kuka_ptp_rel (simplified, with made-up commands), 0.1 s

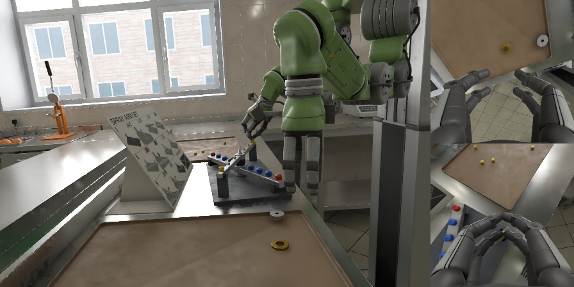R joints -39 -30 68 79 78 148 -76, 434 -110 128, 36 -49 -79, -81 -59 -1, 0, tips 18 -6 147, 18 6 147, -18 10 146, -18 -7 147. L joints 46 -1 79 38 114 155 136, 400 529 148, 0 0 -100, -37 -93 0, 41, tips 19 28 146, 18 -29 146, -18 -29 146, -18 29 146. Torso joints 736. Base. Camera 537 1016 327, 3 -98 -20, -100 -2 -7

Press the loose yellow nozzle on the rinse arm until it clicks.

R: PTP_REL {A1 -0.05, A2 0.25, A3 -0.65, A4 0.12, A5 0.39, A6 -0.40, A7 0.55}
L: PTP_REL {A1 -0.03, A2 0.14, A3 -0.12, A4 -0.06, A5 0.00, A6 -0.02, A7 0.05}
